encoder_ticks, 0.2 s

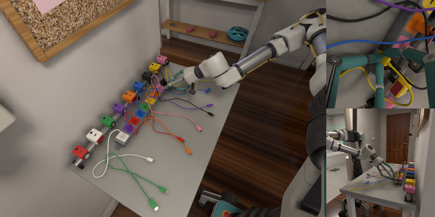R joints 96 86 -122 131 20 -46 78, 581 -379 29, 69 0 -72, 72 -1 69, 7, tips 0 -2 198, 13 5 199, -12 5 199. Torso joints 277. Base. Camera 277 201 681, 32 -53 -79, -88 -47 -4
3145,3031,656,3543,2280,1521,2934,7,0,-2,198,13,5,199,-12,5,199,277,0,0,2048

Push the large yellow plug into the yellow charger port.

3150,3023,663,3537,2292,1519,2927,8,0,-2,198,14,6,199,-13,6,199,277,0,0,2048
